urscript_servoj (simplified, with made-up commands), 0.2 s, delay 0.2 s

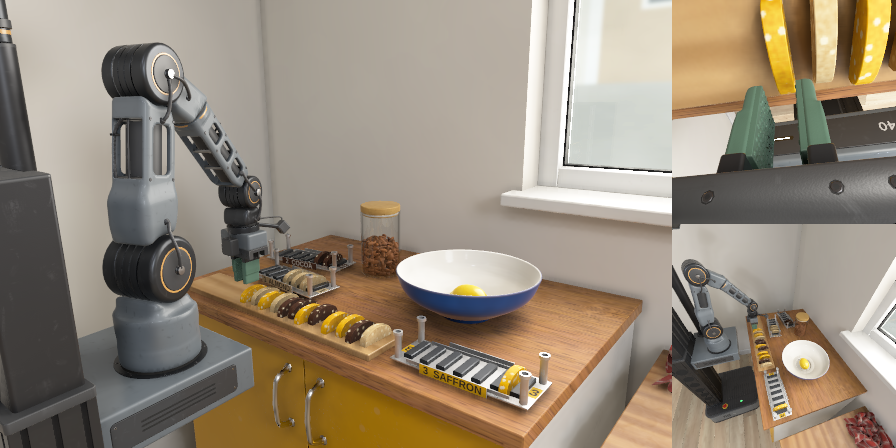R joints -17 0 140 0 41 18, 327 81 972, -1 0 -100, -1 -100 0, 20. Torso joints 518. Base. Camera -378 -805 1362, 73 64 -24, 65 -76 -3
servoj([-0.2949, 0.0002, 2.4438, -0.0003, 0.7069, 0.3056])
rq_move(202)
set_torso([0.518])
set_base([0.000, 0.000, 0.0000])

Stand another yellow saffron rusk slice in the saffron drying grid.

servoj([-0.2833, 0.0688, 2.4297, 0.0011, 0.6519, 0.2931])
set_base([0.000, 0.000, 0.0005])
